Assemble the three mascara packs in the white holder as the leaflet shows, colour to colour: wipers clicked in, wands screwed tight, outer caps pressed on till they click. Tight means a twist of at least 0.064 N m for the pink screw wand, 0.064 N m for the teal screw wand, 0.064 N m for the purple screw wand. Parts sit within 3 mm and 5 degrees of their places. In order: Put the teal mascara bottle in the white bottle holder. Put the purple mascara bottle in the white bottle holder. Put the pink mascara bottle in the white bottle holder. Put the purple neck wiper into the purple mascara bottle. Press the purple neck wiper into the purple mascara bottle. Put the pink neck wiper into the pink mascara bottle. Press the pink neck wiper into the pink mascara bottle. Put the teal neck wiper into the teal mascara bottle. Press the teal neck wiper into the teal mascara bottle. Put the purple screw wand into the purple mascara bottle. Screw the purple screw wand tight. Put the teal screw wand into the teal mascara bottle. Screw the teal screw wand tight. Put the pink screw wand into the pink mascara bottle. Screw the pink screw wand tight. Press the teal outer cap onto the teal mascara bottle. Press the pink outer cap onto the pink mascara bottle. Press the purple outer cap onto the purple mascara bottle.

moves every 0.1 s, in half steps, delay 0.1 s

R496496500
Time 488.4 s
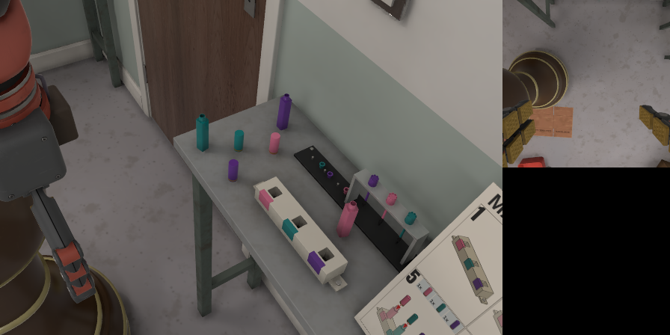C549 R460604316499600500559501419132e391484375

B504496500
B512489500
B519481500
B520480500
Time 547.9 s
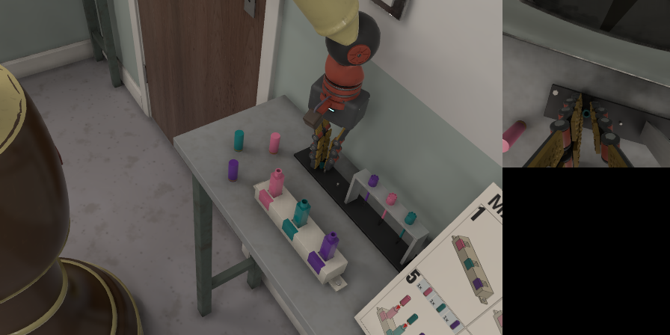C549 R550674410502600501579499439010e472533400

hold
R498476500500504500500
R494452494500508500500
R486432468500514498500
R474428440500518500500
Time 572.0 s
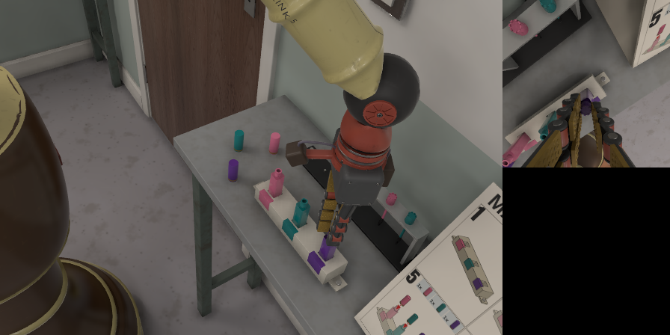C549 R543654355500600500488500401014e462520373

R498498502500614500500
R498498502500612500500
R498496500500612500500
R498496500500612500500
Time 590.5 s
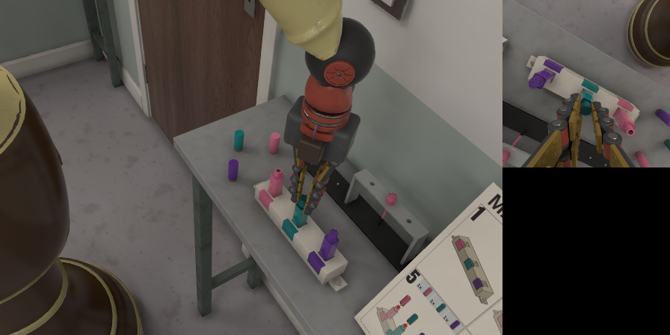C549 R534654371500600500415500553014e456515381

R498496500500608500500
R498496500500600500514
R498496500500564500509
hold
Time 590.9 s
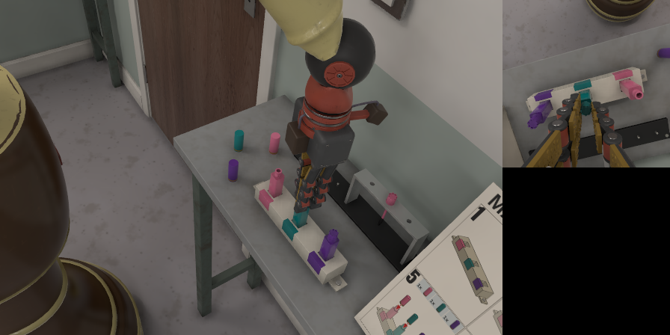C549 R534654371500600501474499597014e456515380

R498496500498504500500
hold
R498496500500500500500
hold
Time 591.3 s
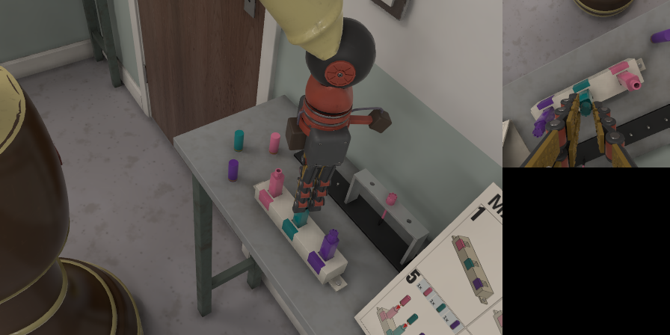C549 R534654371500600500485500599021e456515381

R496496500
R496496502500492500500
R496496502500454500500
R496496502500414500500
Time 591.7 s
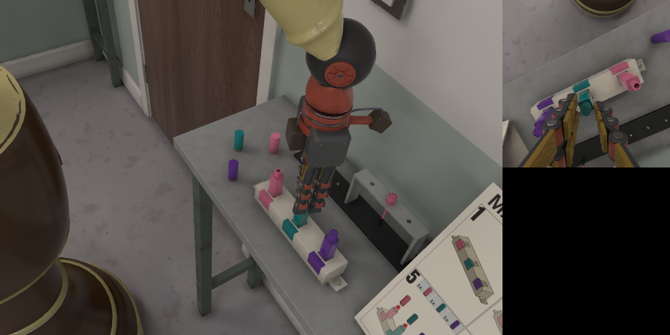C549 R534654371500600500483500599023e456515381

R496496502500392500500
R496496500500388500500
R496496500500388500500
R496496500500388498500
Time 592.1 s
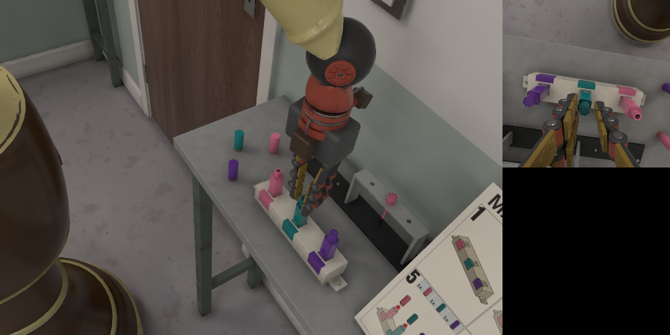C549 R534654371499600500424499564023e456515381

R496496500500386498500
R494496500500386500500
R496496500498388500500
R496498500498388500500
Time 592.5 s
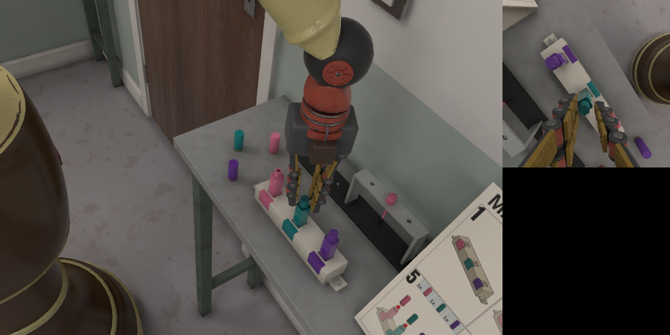C549 R533654371500600500401500488023e456514381

R496496500500388500500
R496496498500388500500
R498496498500388500500
R498496498500388500500
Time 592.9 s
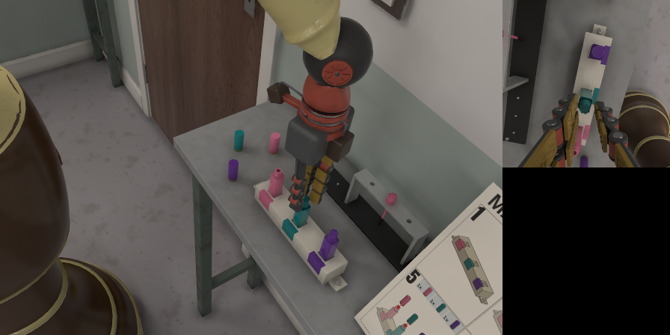C549 R533654371500600500440500420023e456514381

R498496498500386500500
R498496498498386500500
R498496500498388500500
R498496500500388500500
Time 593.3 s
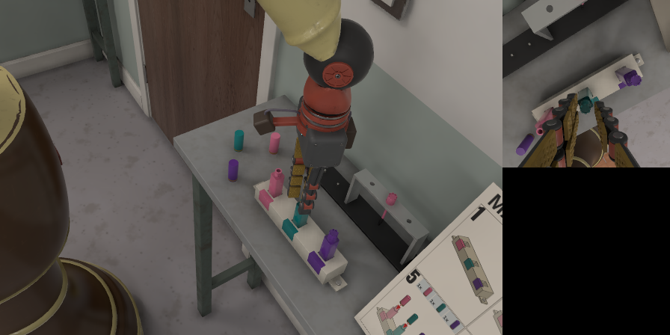C549 R533654370500600500518500402023e456514380

R498496500500388500500
R498496500500388500500
R500496500500388500500
R500496500500388498500
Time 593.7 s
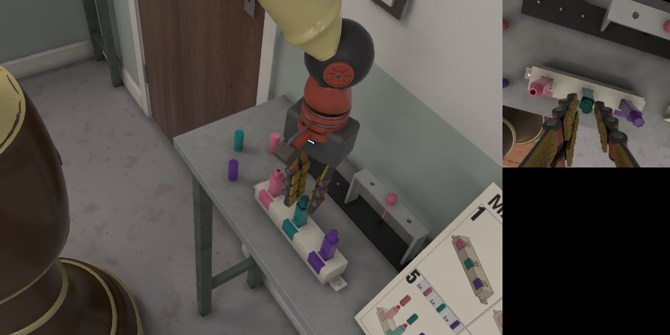C549 R533654370500600500584500446023e456515380

R498498500500386498500
R498496502500386500500
R498496502498388500500
R500496502498388500500
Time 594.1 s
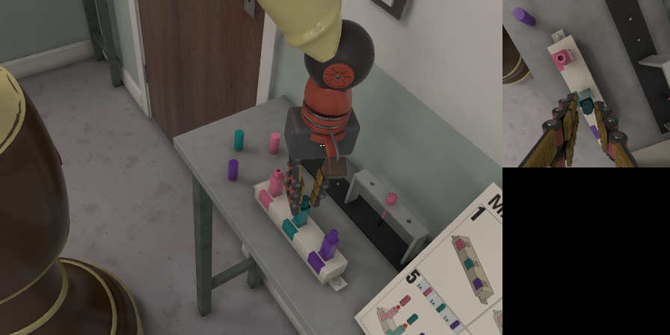C549 R534654370500600500597500525023e456515380

R498498502500388500500
R498496502500394500500
R496496500500432500500
hold
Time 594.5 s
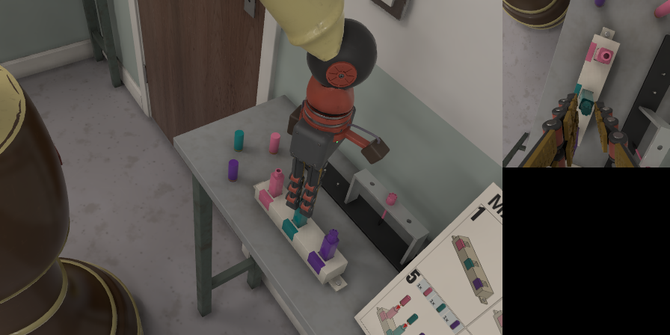C549 R534654370500600500550500587023e457515380

hold
R498496502500500498487
Re514498498
hold
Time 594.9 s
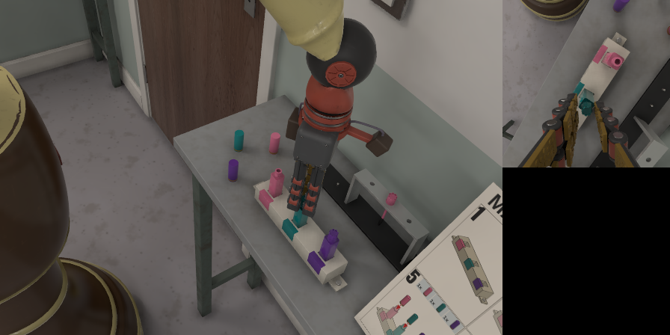C549 R534654370500600500540500592023e456515381

hold
hold
R496496500
hold
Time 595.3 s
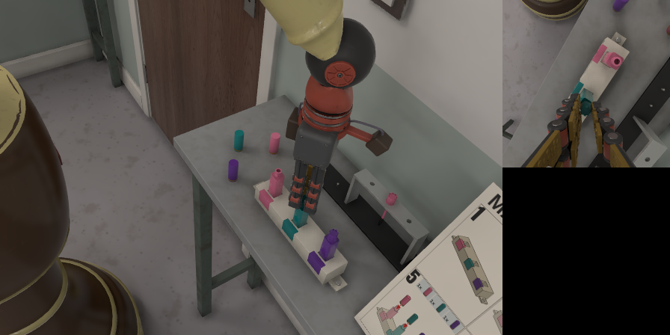C549 R534654370500600500540500592014e457514381

hold
R496496500500500500495
hold
hold
hold
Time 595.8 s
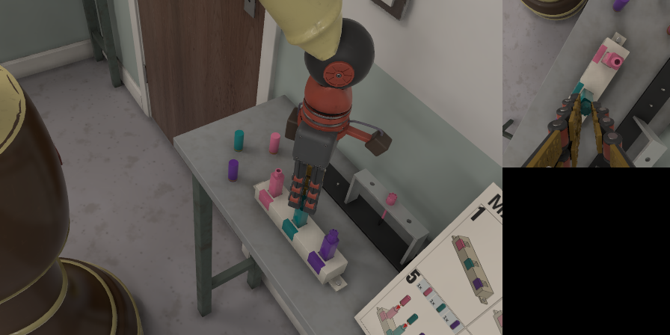C549 R534654370500600500540500592014e457514380

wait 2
R498496500500546502500
R498496498500592500500
R496496498500612500500
R496496498500612500500
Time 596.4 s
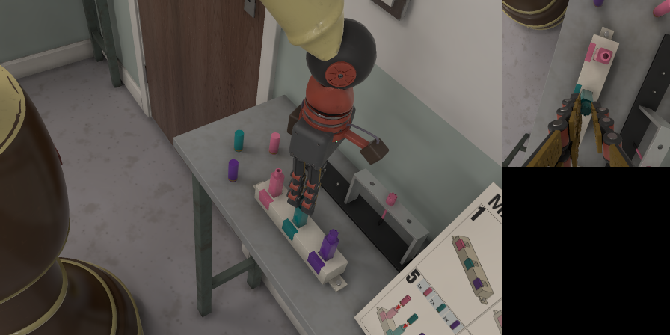C549 R534654370500600500567500575014e457514380

R496496500500612500500
R494496500500612500500
R494496500500612500500
R494496500500612500500
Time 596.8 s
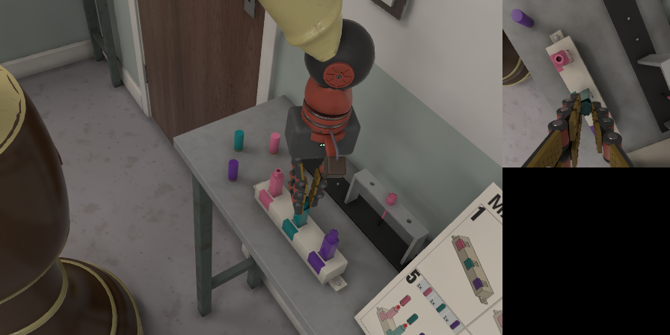C549 R534654370500600500600500503014e456514380

R496496500500612502500
R496496500500612502500
R496496500500614500500
R496496502500614500500
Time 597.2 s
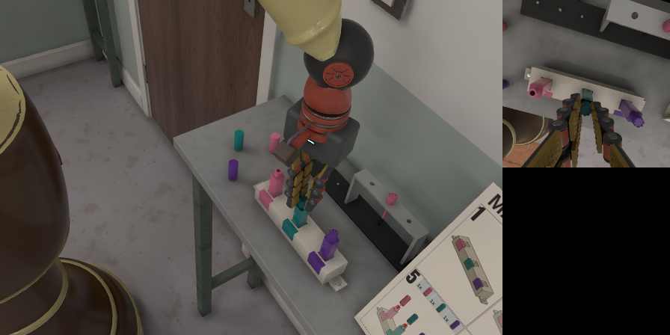C549 R533654370500600500571500429014e456514380

R496496502500612500500
R496496502500612500500
R496498502500612500500
R496498502500614500500
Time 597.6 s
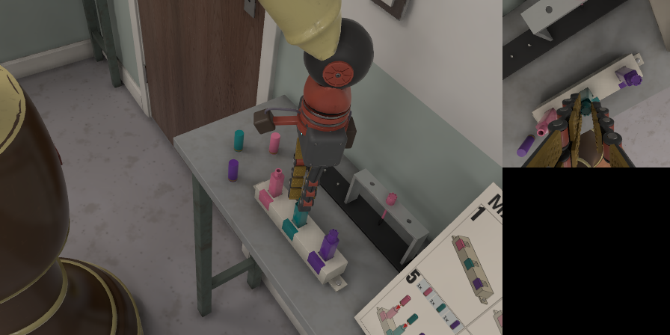C549 R533654370500600500497500400014e456514381

R496496502500614500500
R496496500500612500500
R496496500500612500500
R498496502500612500500
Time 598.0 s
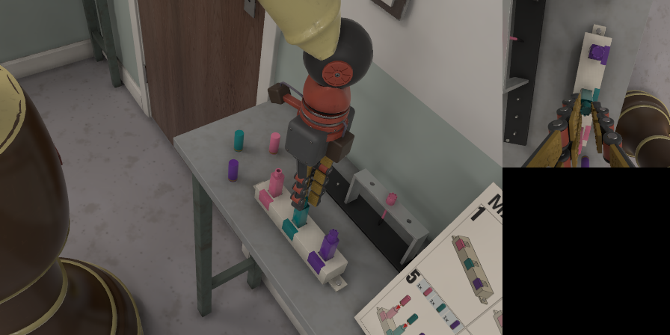C549 R533654371500600500425500434014e456514381

R498496502500612500500
R498496502500612500500
R498496500500614500500
R498496500500614500500
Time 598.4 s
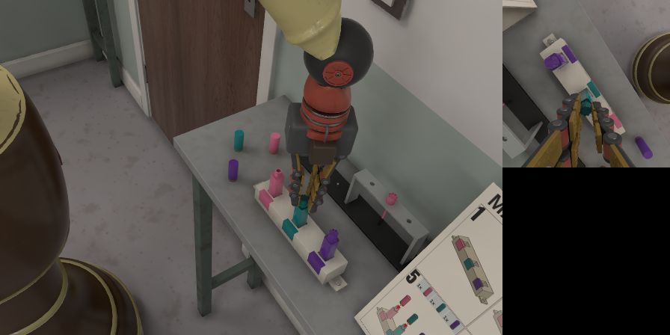C549 R533654371500600500400500509014e456514381

R498496500500612500500
R498496500500612500500
R498496500500612500500
R498496498500606500514
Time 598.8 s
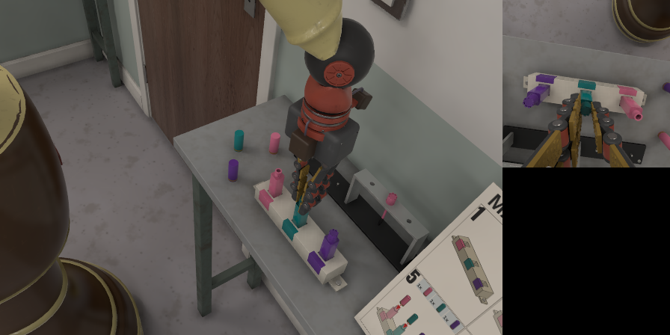C549 R534654371500600500439500579014e457514381

R498496500500568500509
R498496500500526500500
hold
hold
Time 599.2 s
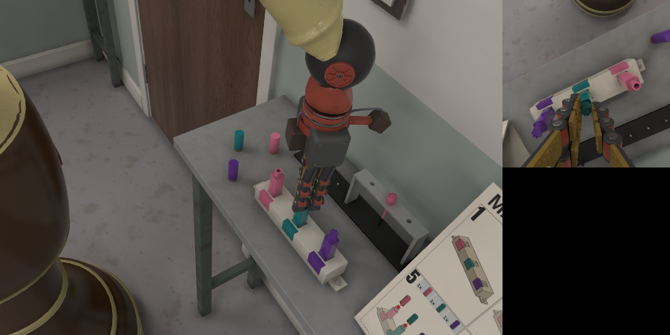C549 R534654371500600500485500599016e457515381

hold
R498496500500492500500
R496496500500454500500
R496496502500414500500
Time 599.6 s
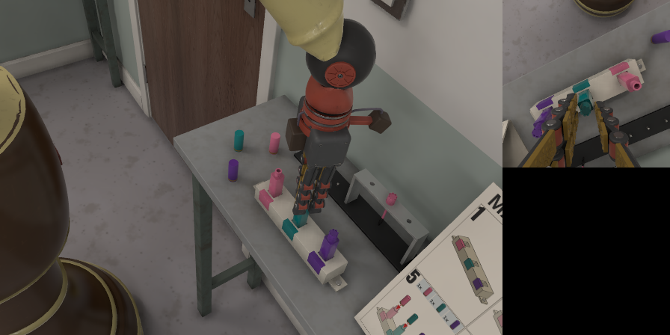C549 R534654371500600500483500599023e457515381

R496496502500392500500
R496496502500388500500
R496496500500388498500
R496496500500388498500
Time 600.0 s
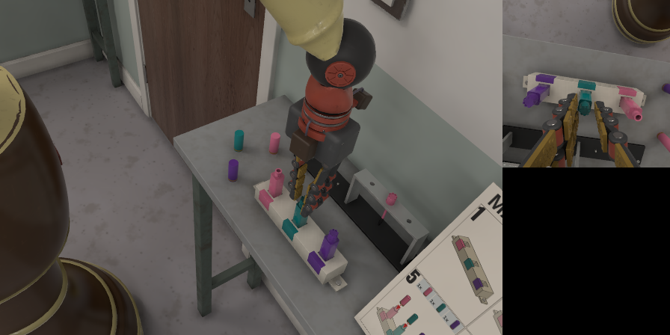C549 R534654371499600500423499564023e457515381

R494496500500388500500
R494498500500388500500
R496498500500388500500
R496496500498388500500
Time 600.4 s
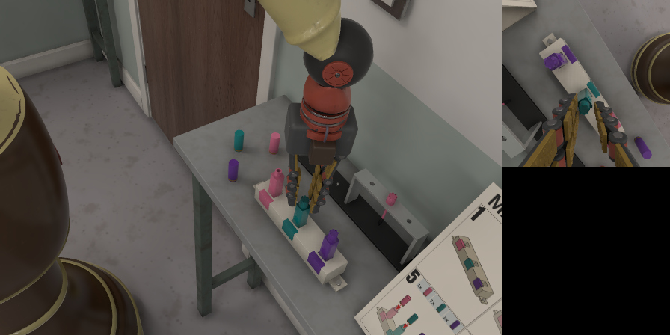C549 R533654371500600500401500489023e456514381

R496496498498388500500
R496496498500388500500
R496496498500386500500
R498496500500386500500
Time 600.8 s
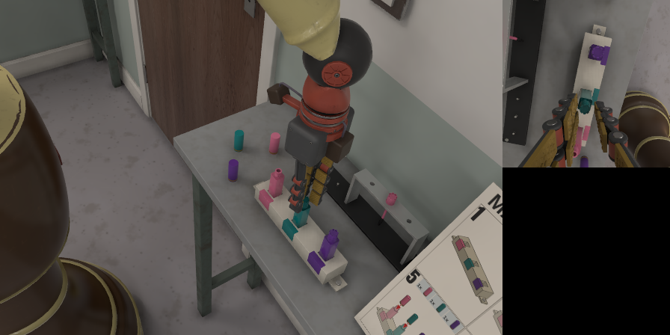C549 R533654370500600500440500420023e456514381

R498496500498388500500
R498498500498388500500
R498496498500388500500
R498496498500388500500
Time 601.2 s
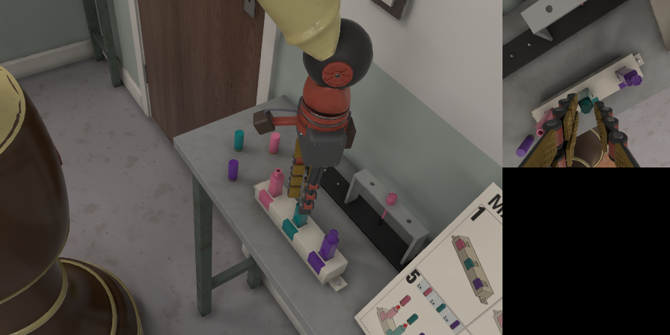C549 R533654370500600500518500402023e456514381

R498496498500388500500
R498496500500388500500
R500496502500388500500
R500496502500388498500
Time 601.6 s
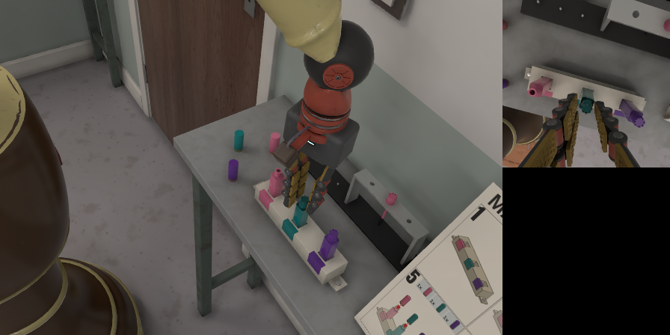C549 R533654370500600500584500445023e456515380

R500496500500386498500
R498496500498388498500
R498496502498388500500
R498496502500388500500
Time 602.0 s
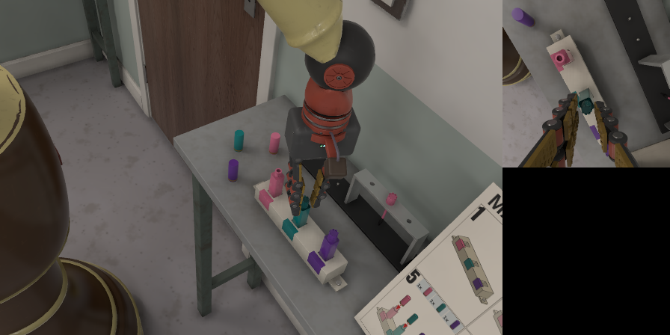C549 R534654370500600500597500524023e456515380

R498496502500388500500
R498496500500394500500
R498496502500432500500
R498496502500474500500
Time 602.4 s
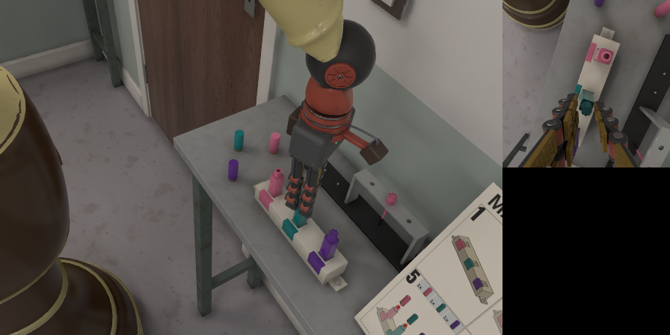C549 R534654370500600500551500586023e457515380

hold
R498496500500500498485
hold
hold
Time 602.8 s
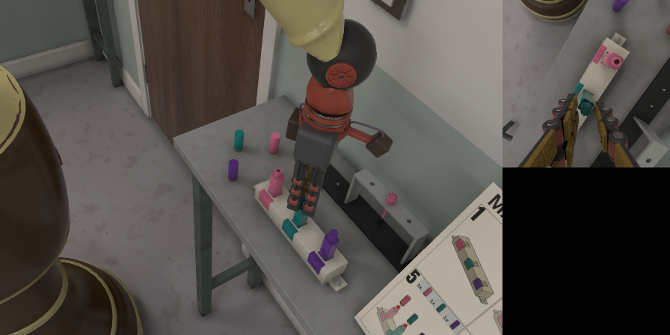C549 R534654370500600500540500591023e457515380

hold
hold
hold
hold
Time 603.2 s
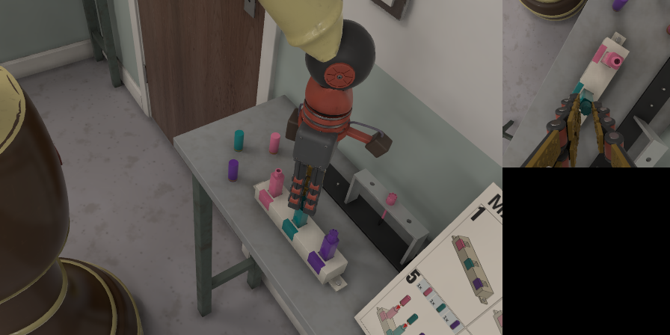C549 R534654370500600500541500591014e457515380

hold
hold
hold
hold
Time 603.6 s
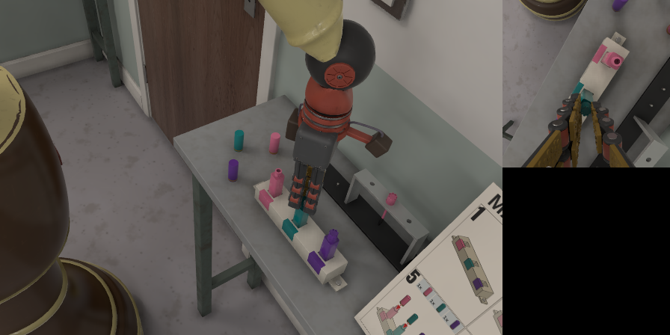C549 R534654370500600500541500591013e457515380

hold
R496496500500544500500
R496496500500586500500
R496496498500604500500
R496496498500604500500
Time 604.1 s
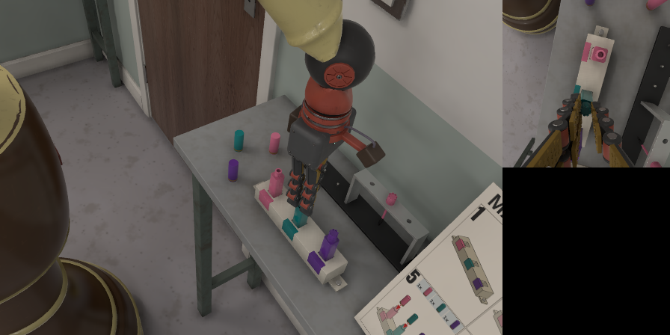C549 R534654370500600500573500569013e457515380

R496496498500606500500
R496496498500606500500
R494496500500606500500
R494496500500606500500
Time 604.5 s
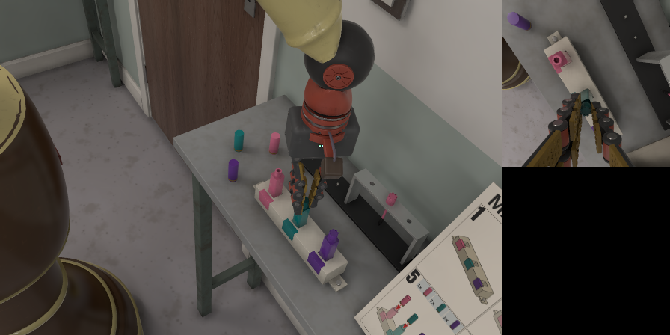C549 R534654370500600500600500499013e456515380

R494498500500606502500
R494498500500606502500
R494498500500604502500
R494496502500604500500
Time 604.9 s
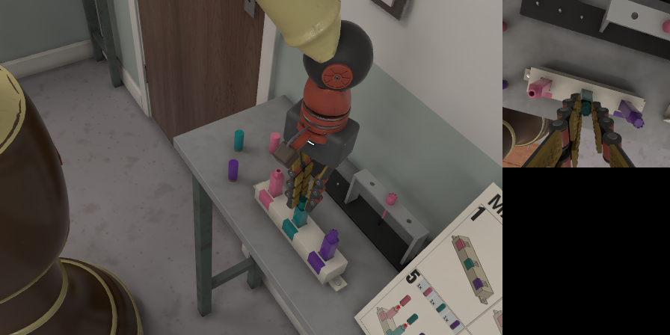C549 R534654370501600500571500430013e456515380

R494496502500606500500
R494496502500600502500
R496496502500564502500
R496498502500526500500
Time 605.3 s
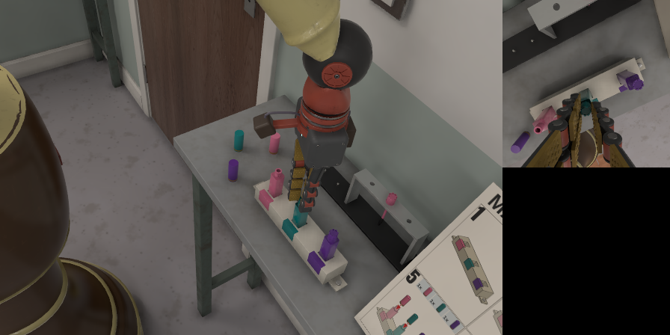C549 R533654370500600500509500400014e456514380

hold
R494498500
R494498500500502500515
R496498500500502502514
Re514500500
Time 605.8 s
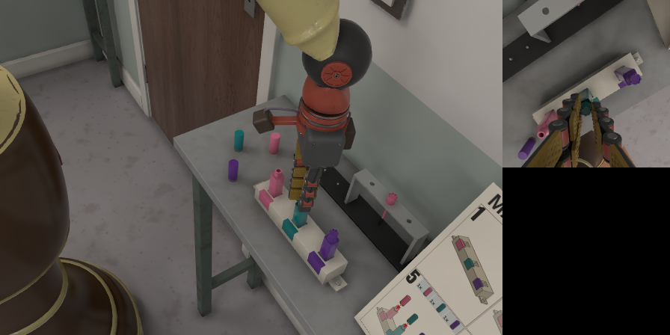C549 R533654370501600499504499400013e456514381

hold
hold
R498494500
hold
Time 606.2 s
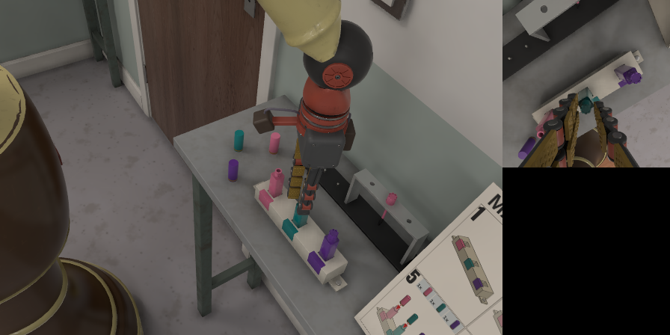C549 R533655370499600499503499400025e457514381

hold
hold
hold
R498478500500494498500
R502460500500486498507
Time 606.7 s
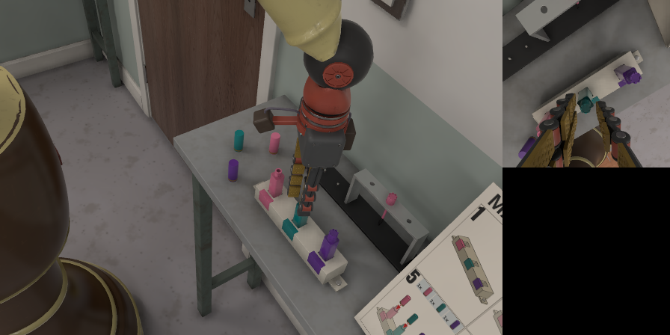C549 R533655370499600499503499400027e457514381

R524450502500478500500
R548456506500472500500
R576466507500468500500
R590476507500468500500
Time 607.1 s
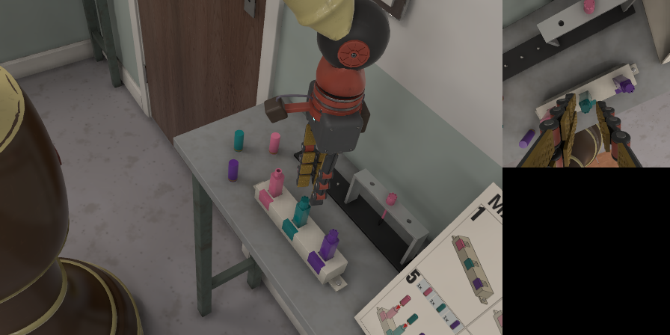C549 R538646371500600500518499402027e456513381

R596480509500468500500
R594480509500466500500
R586484509500466498500
R576492507500470498500
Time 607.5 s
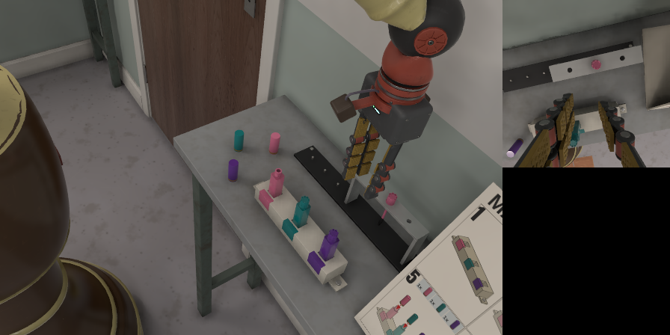C549 R558642372499600500541500409034e467522382

R550508504500482498500
R524522502500492498500
R504518502
hold
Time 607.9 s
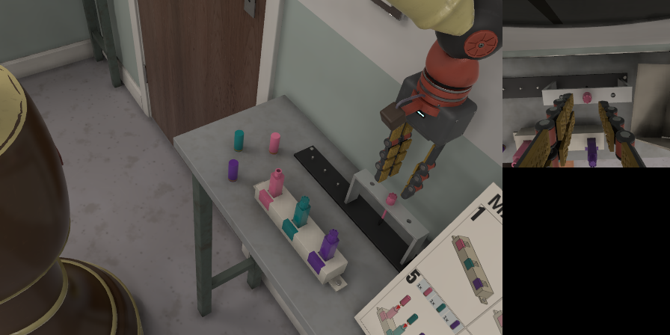C549 R571644373499600500554500416034e475532382

R496496500
hold
hold
R498496500
